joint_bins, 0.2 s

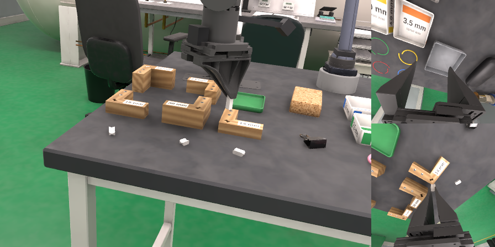R joints -1 14 98 66 90 49, 374 -274 78, 4 0 -100, 77 64 3, 9. L joints 0 23 80 76 89 3, 395 294 109, 2 -1 -100, -5 100 -1, 75. Camera 1014 -281 287, -91 -10 -40, -14 99 8

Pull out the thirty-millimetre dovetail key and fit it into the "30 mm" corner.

128 130 114 140 128 100 25 128 128 128 128 128 128 255
